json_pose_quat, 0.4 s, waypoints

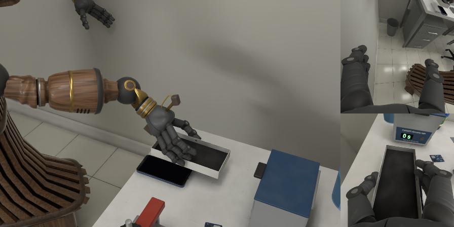R 509 -526 75, 59 -60 -54, -62 -77 18, 81, tips 0 -51 145, 23 47 147, 0 47 147, -23 54 146. L 406 329 112, 40 -71 -57, -78 -60 20, 126, tips 0 76 145, 23 -74 147, 0 -74 147, -23 -74 147. Camera 221 -1191 727, 26 76 -60, 94 -33 0
{"right": {"position": [0.509, -0.526, 0.075], "rotation": [0.231, 0.842, -0.252, 0.418], "gripper": 0.081, "thumb": [0.000, -0.051, 0.145], "index": [0.023, 0.047, 0.147], "middle": [0.000, 0.047, 0.147], "ring": [-0.023, 0.054, 0.146]}, "left": {"position": [0.406, 0.329, 0.112], "rotation": [0.279, 0.815, -0.350, 0.368], "gripper": 0.126, "thumb": [0.000, 0.076, 0.145], "index": [0.023, -0.074, 0.147], "middle": [0.000, -0.074, 0.147], "ring": [-0.023, -0.074, 0.147]}}

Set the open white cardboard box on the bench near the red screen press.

{"right": {"position": [0.430, -0.582, 0.071], "rotation": [0.232, 0.841, -0.253, 0.418], "gripper": 0.065, "thumb": [0.000, -0.044, 0.145], "index": [0.023, 0.046, 0.147], "middle": [0.000, 0.046, 0.147], "ring": [-0.023, 0.045, 0.147]}, "left": {"position": [0.407, 0.329, 0.113], "rotation": [0.279, 0.815, -0.351, 0.368]}}
